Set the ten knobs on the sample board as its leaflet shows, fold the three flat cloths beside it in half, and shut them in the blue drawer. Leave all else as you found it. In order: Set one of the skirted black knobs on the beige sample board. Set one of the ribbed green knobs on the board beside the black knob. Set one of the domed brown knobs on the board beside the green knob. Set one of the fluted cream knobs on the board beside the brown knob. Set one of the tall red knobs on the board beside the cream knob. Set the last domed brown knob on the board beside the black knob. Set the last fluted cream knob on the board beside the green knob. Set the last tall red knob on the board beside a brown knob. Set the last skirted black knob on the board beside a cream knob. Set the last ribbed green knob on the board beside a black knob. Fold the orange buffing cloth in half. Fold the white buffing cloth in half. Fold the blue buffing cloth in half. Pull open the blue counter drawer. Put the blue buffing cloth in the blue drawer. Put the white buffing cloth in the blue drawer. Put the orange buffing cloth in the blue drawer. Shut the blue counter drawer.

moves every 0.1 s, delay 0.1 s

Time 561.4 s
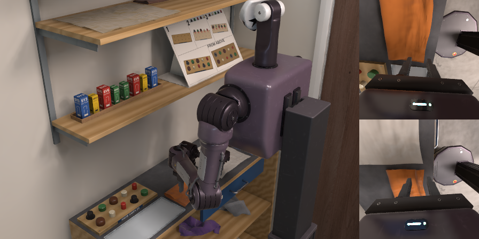C527 R538773656497600502577504437043e617710608 L505773617497600503577504436043e524712533

R499482501498500498500 L499482501498500498500
R500486500499500498500 L500487500499500498500
R500491499499500499500 L500491499499500499500
hold
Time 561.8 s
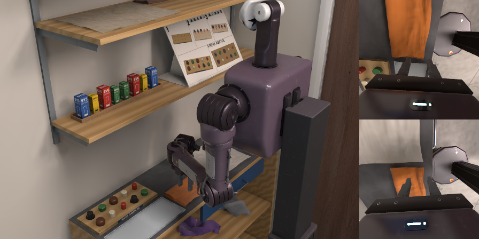C527 R538767656500600501577500437043e616710610 L504767617500600501577500436043e531712537

hold
hold
hold
hold
B500495500
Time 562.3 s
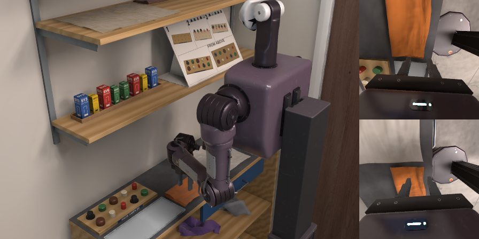C527 R538767656500600500577500437043e616710610 L504767617500600500577500436043e532712538

B501486500
B501475500
R503500503 B501466500
B502458500
